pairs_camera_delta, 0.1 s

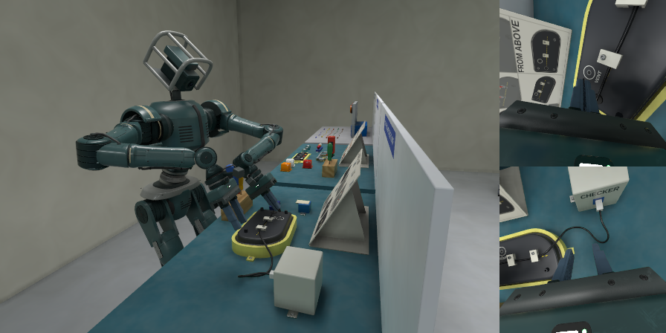R -30 161 866, 46 89 6, -34 24 -91, 36. L 100 150 1121, 60 80 -2, -72 55 43, 2. Base. Camera 524, -4 -97 -25

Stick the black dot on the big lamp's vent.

L: position x=+2 y=+5 z=-3 grip=+4
